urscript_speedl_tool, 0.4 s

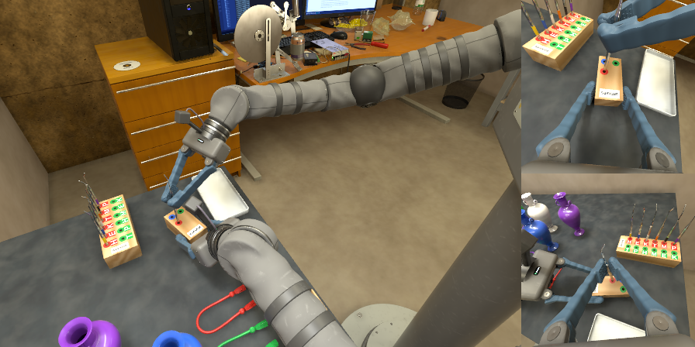R -196 469 455, -51 56 -65, -79 0 62, 4. L -158 559 436, -54 59 60, 73 -3 68, 49. Camera 586, -1 66 76, 100 1 0

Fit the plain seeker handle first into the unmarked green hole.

speedl(in_tool([-0.022, 0.048, -0.042, 0.00, 0.00, 0.00]), a=5) # right
rq_move(255) # right
speedl(in_tool([0.000, 0.000, 0.000, 0.00, 0.00, 0.00]), a=5) # left
rq_move(180) # left
